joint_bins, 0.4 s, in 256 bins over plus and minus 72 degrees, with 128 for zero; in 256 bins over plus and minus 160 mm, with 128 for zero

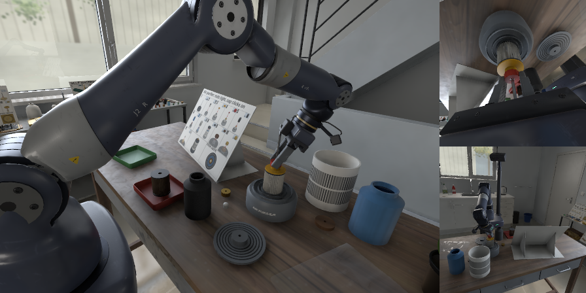R joints 12 58 49 16 97 33, 582 -53 158, -32 35 -88, -73 -68 0, 30. Torso joints 570. Base. Camera 104 -372 438, 59 70 -40, 77 -64 3

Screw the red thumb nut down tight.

135 112 158 148 91 179 0 128 128 128 128
